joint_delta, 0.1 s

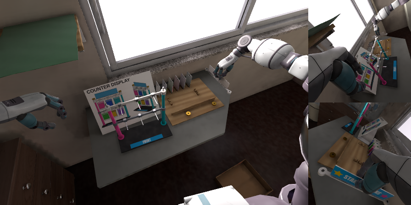R joints 107 40 -88 51 127 -78 -90, 866 -319 114, 1 5 -100, -6 100 4, 0, tips 22 48 153, 31 64 155, 6 67 154. L joints 119 104 -74 105 128 -71 -45, 508 584 418, 15 -14 -98, -69 70 -21, 24, tips 21 -35 153, 30 -80 155, 6 -80 155. Torso joints 430. Base. Camera 132 279 865, 63 -9 -77, -21 -98 -5

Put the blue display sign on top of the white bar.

R501503500509499504507500t503522491i499485494m500493497 L500500500500500500500501t500500500i500500500m500500500 B500500500
